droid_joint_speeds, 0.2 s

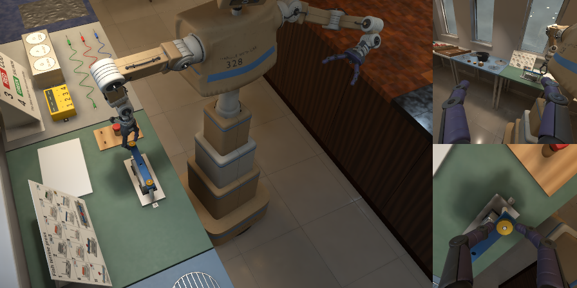R joints -19 106 -95 125 25 -16 -40, -39 -510 147, 0 0 -100, -51 86 0, 36, tips 0 -27 146, 0 26 147. L joints 16 63 8 96 -78 51 137, 348 301 449, 17 -97 -14, -96 -20 19, 126, tips 0 75 146, 0 -74 147. Torso joints 723. Base. Camera 1051 -881 1528, -49 38 -78, 59 81 3

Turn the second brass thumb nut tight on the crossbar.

[-0.11, 0.01, 0.09, 0.00, 0.01, 0.00, -2.21, 0.71, 0.000, 0.000, 0.000, 0.000, 0.000, 0.000, 0.00, 0.00, 0.00, 0.00, 0.00, 0.00, 0.00, 0.00, 0.000, 0.000, 0.000, 0.000, 0.000, 0.000, 0.000, 0.000, 0.000, 0.00]
